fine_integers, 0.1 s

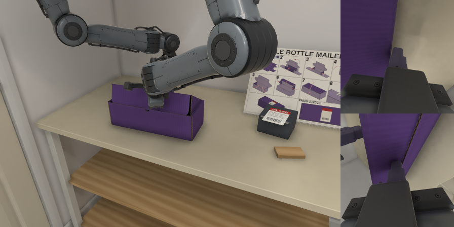R 236 -39 140, 57 35 -74, -63 -39 -67, 0. L 404 -18 121, 0 0 -100, 100 3 0, 0. Base. Camera -515 -485 567, 78 40 -47, 44 -90 -3
23574,-3941,14023,-21544,11976,-4594,0,40435,-1754,12052,21916,22497,-14,0,0,0,0

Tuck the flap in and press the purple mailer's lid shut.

23599,-3894,14035,-21545,11993,-4605,22,38160,-1230,15751,21811,22389,421,0,10,12,1
